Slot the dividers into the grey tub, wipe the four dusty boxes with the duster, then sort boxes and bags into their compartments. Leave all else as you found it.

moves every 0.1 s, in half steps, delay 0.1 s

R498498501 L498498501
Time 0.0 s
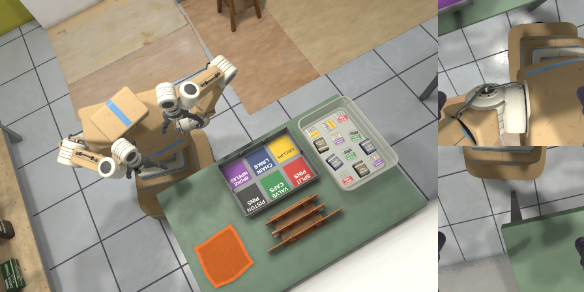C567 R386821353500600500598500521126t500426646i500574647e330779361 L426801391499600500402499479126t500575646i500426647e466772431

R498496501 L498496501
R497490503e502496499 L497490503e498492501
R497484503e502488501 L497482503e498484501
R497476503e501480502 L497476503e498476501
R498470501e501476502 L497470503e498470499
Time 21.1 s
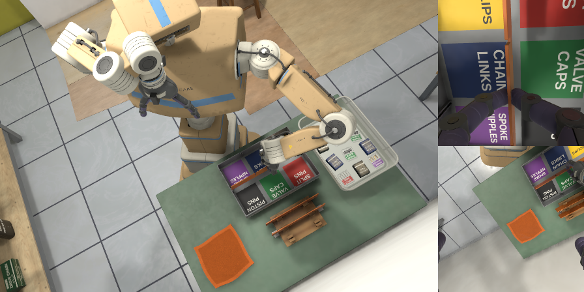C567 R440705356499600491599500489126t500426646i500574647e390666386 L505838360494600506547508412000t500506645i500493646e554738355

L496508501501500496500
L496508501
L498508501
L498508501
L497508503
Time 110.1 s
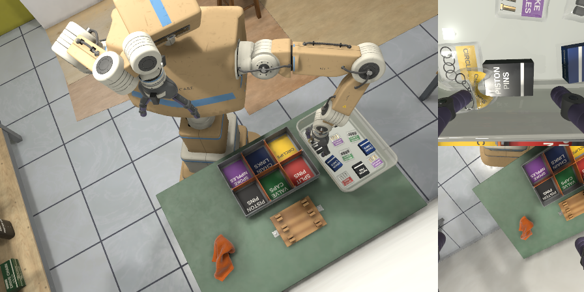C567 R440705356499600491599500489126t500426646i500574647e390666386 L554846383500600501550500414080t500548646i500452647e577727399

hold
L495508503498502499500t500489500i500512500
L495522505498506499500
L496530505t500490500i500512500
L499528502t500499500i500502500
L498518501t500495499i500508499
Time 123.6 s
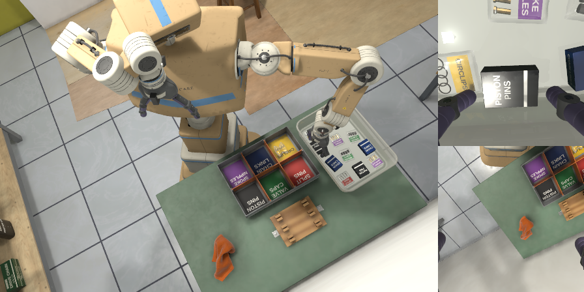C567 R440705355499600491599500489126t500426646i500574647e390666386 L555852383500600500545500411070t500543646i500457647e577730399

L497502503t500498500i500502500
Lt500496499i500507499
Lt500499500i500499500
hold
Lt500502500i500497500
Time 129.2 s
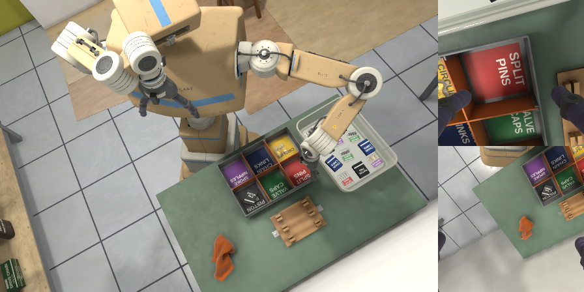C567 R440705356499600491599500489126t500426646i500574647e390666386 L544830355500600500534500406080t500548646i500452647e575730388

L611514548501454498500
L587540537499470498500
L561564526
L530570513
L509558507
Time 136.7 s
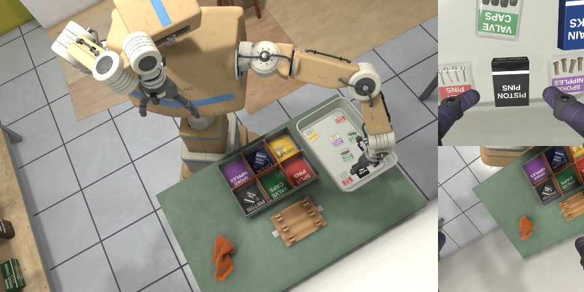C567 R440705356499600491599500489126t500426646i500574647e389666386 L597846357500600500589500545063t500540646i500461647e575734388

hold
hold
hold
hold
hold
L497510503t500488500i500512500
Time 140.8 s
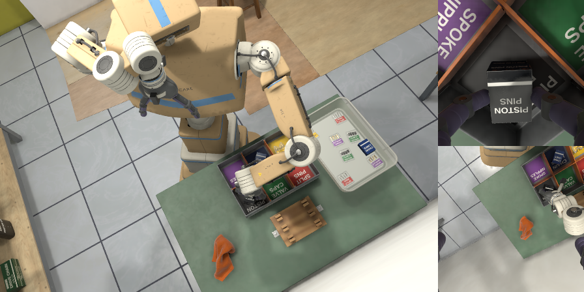C567 R440705356499600490599500489126t500426646i500574647e390666387 L486848333500600500595500470037t500526646i500473646e529748342

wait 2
L499496502t500494498i500509498
L499490502t500501500i500501500
L499468502t500502500i500498500
L501444504t500504500i500496500
L518420518500504500500t500510500i500490500
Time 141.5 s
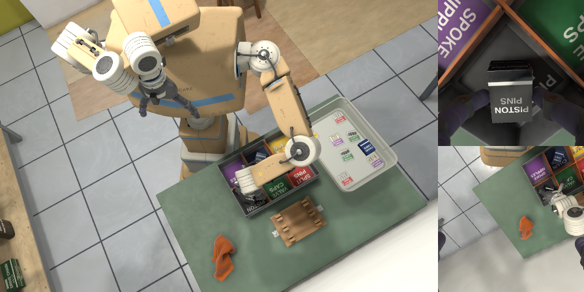C567 R440705355499600491599500489126t500426646i500574647e390666386 L486846333500600500595500470040t500529646i500472647e530747342

L541412532500508500500e553442511
L575436552501520498500e575444528
L599472570502530499500
L611490577502534499500
L611494577502532501500
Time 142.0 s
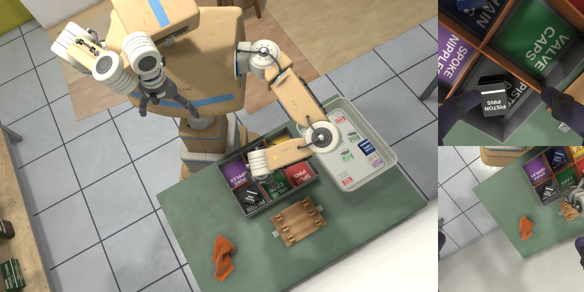C567 R440705356499600491599500489126t500426646i500574647e390666386 L500831342500600499591500458059t500538646i500463647e546735348

L611496577500530500500
L612496580501530498500
L612494580501532498500
L611494577501532498500
L611496577501532498500
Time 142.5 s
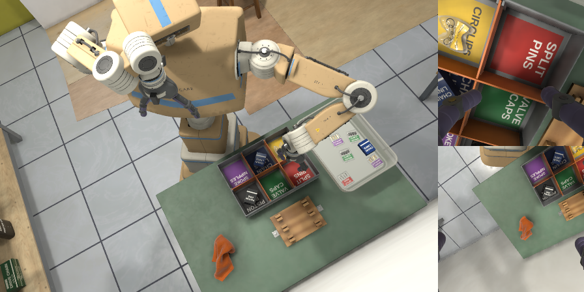C567 R440705356499600491599500489126t500426646i500574647e390666386 L530830361500600500575500434059t500538646i500462647e572732379

L612496575501532498500
L614494576501532498500
L612496575501532498500e493474627
L606504574500536500500
L599518570500536500500
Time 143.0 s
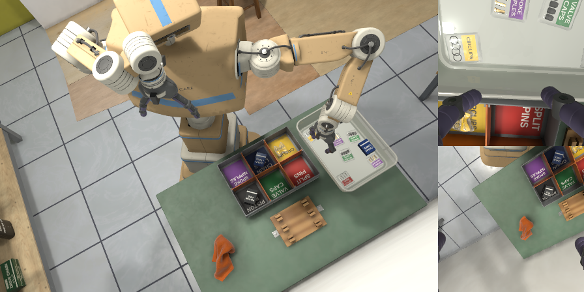C567 R440705356499600491599500489126t500426646i500574647e390666386 L559829380500600500555500416059t500538646i500462647e577724417

L576544555501524498500
L552568536
L524570517499504498500
L510558509
L499530504
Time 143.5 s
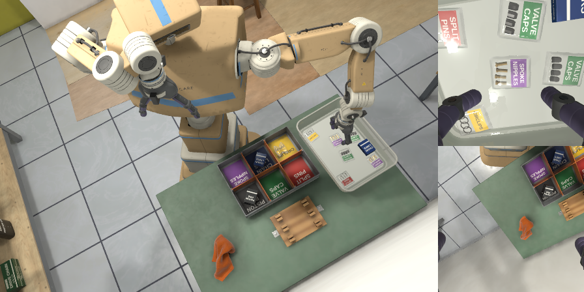C567 R440705356499600491599500489126t500426646i500574647e390666386 L577842391500600501539501408060t500538646i500462647e577725420

L498508501
hold
hold
L498518501t500494500i500506500e505504462
L498536501499498502500t500488500i500512500e505514431
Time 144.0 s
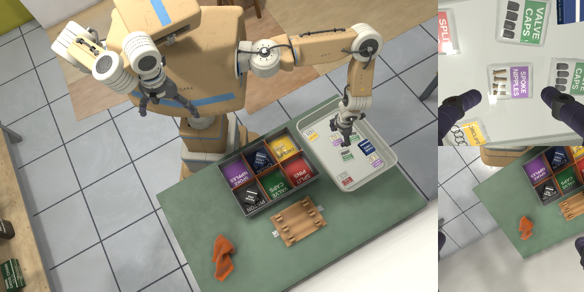C567 R440705356499600490599500489126t500426646i500574647e390666386 L578847391500600500539500408060t500538646i500462647e577726417

L498536501t500488500i500512500
L498522499500500500500t500488500i500512500
L499508502t500488500i500512500
Lt500488500i500512500
Lt500492500i500513500
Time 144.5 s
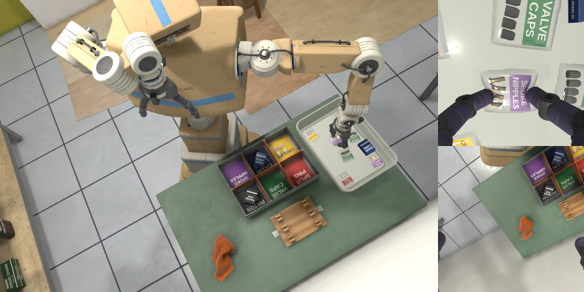C567 R440705355499600491599500489126t500426646i500574647e390666386 L577854391500600501539501408030t500522646i500476647e578729405

L498500499t500494499i500500499
Li500507498
Lt500491497i500513496
Lt500489495i500520493
Lt500489495i500518493
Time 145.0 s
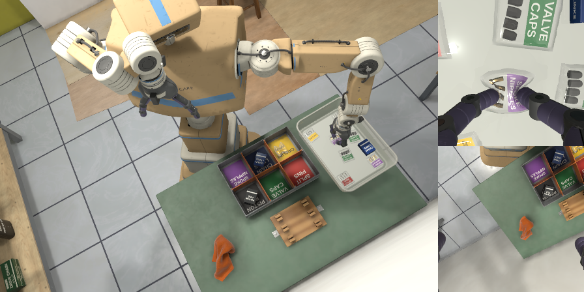C567 R440705355499600491599500489126t500426646i500574647e390666386 L577854391500600501539501408015t500513646i500482647e578729405

Li500514495
hold
L498486501
L498460501e503478534
Re504500499 L496428501t500493497e498456558
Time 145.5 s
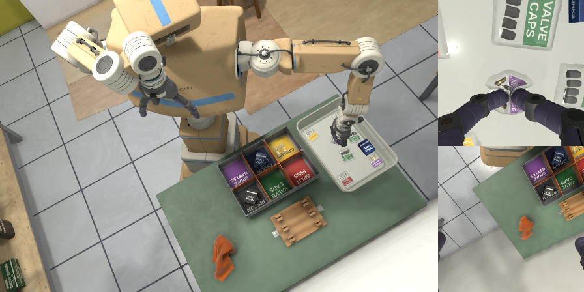C567 R440705355499600491599500489126t500426646i500574647e390666386 L577854391500600500539500408002t500509644i500490645e578729406

L489396501e491438574
L471386494502500501500i500511495
L433400479508498502500t500492497
L397432467511498505500
L377470459513498506500
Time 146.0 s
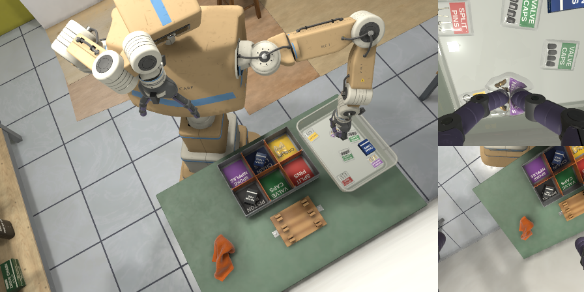C567 R440705356499600490599500489126t500426646i500574647e390665386 L571831389499600502540502408002t500509644i500490645e576716420

L363494455515498504500
L357502453515496504500
L359504456515496504500
L356504457513496506500
L360502458511496505500e439562348
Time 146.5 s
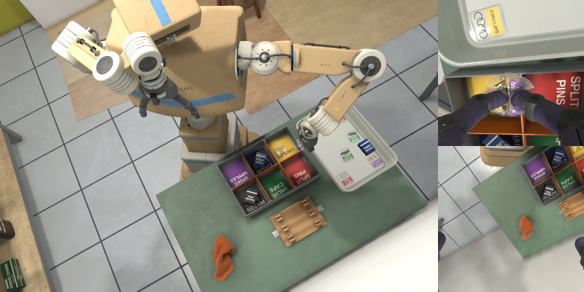C567 R440705355499600491599500489126t500426646i500574647e390665386 L537828378496599514542515410002t500509644i500490645e576729393

L360502458504496501500
L359502456494496498500e399534351
L356502459488496497500e371516353
L360502460485498496500e344490362
L358504460483498495500e323486385
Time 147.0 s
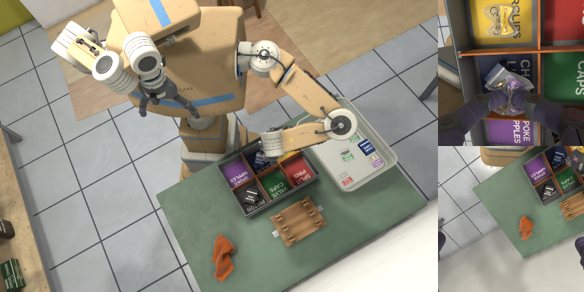C567 R440705355499600491599500489126t500426646i500574647e390666387 L501830367495599514544515412002t500509644i500490645e553741355

L369512463483496495500e331490423
L389534473485496496500e360518460
L419556479488498499500e403540489
L451574488e451562511
L478576496e486564519
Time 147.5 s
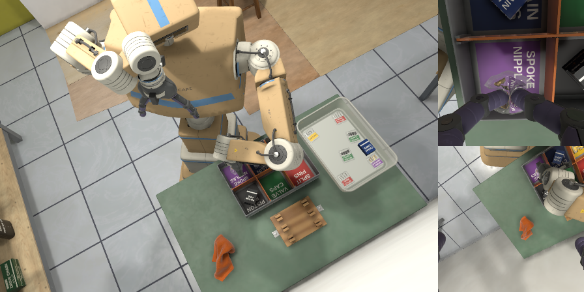C567 R440705356499600490599500489126t500426646i500574647e390666387 L471837358500600501547501412002t500509644i500490645e514743337

L495568503
L501550502
L501526502498500499500
hold
hold
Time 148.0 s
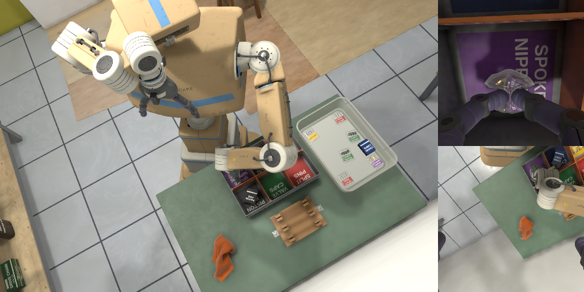C567 R440705356499600491599500489126t500426646i500574647e390666387 L469852357500600500547500412002t500509644i500490645e512754341

hold
hold
hold
hold
hold
hold
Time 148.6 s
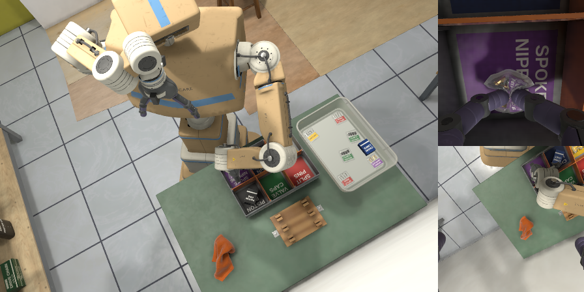C567 R440705356499600491599500489126t500426646i500574647e390666387 L469852358500600500547500412002t500509645i500490644e512754341

hold
hold
hold
hold
hold
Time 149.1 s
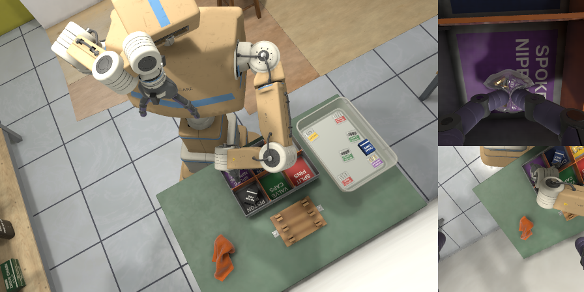C567 R440705356499600491599500489126t500426646i500574647e390666387 L469852358500600500547500412002t500509645i500490644e512754341

hold
hold
hold
hold
hold
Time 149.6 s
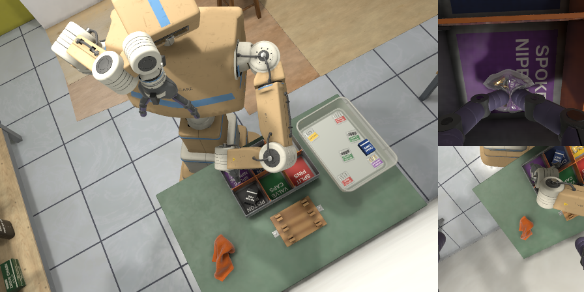C567 R440705356499600491599500489126t500426646i500574647e390666387 L469852358500600500547500412002t500509645i500491644e512754341

hold
hold
L499496504
L499490504t500498498i500504498
L498466501t500514501i500488501
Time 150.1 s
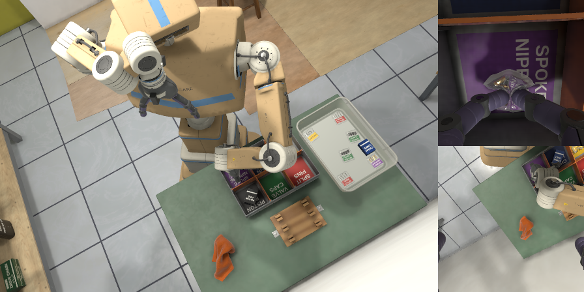C567 R440705356499600491599500489126t500426646i500574647e390666387 L469852358500600500547500412002t500509645i500491644e512754341

L501436502t500527501i500474502
L521408506502500501500t500526501i500473502
L549398510502502501500i500481501e550420485
L589424515506504500500t500506500e593428503
L623458520510506501500e638450535
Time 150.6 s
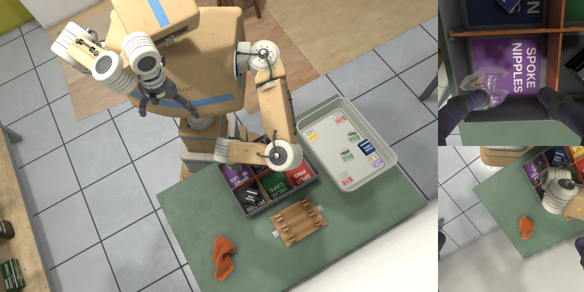C567 R440705356499600491599500489126t500426646i500574647e390666387 L473836358499600500546501411055t500537646i500465646e517743338

L640484525512506501500e660470566
L644492526510508501500
L645494525506508500500
L644494526504506499500
L640496525499506498500
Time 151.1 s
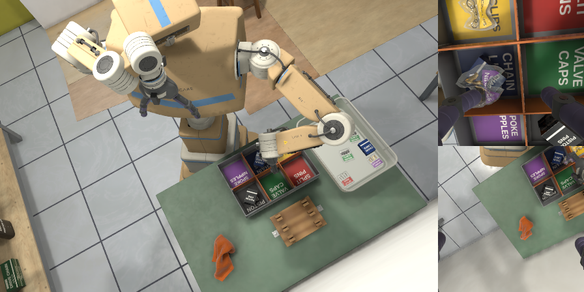C567 R440705355499600491599500489126t500426646i500574647e390666387 L509830363498600508541508409060t500538646i500462646e556734356

L642496526497506497500
L642494526494506498500
L642494526494506498500
L646494527494508498500
L644496526495508496500e504496611
